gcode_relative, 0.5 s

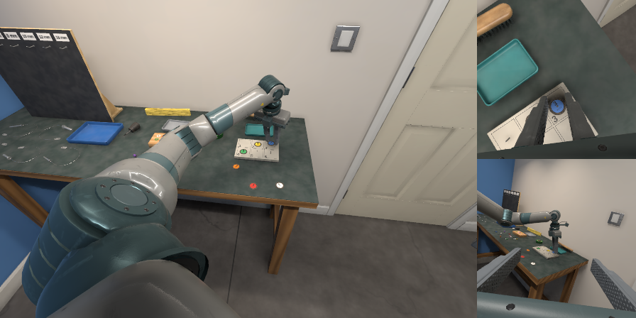R 591 -87 257, 11 99 -7, 99 -10 10, 128. L 689 512 42, 25 7 -97, 27 -96 0, 31. Camera 110 64 593, 48 56 -68, 75 -66 0

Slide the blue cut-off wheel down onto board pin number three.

T2 G91 G1 X-0.4 Y-0.5 Z-10.0 A0.0 B0.0 C0.0 S25.1
